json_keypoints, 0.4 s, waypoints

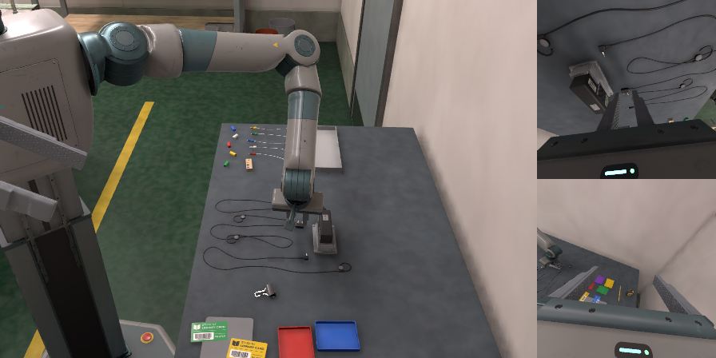R 554 -30 642, 54 71 -45, 83 -51 20, 128. L 285 590 65, -36 34 -87, -69 -73 0, 28. Camera 1092 -116 1013, -64 48 -60, 59 81 1
{"right": {"points": [488.6, -115.2, 696.1, 492.1, 7.7, 627.0, 615.6, -68.0, 657.2]}, "left": {"points": [328.6, 548.5, 169.0, 268.7, 572.4, 65.1, 301.6, 607.1, 65.1]}}

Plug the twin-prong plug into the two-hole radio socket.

{"right": {"points": [488.3, -115.3, 696.0, 491.8, 7.6, 627.1, 615.3, -68.1, 657.3]}, "left": {"points": [311.1, 572.3, 121.3, 251.0, 595.6, 17.3, 283.6, 630.6, 17.3]}}
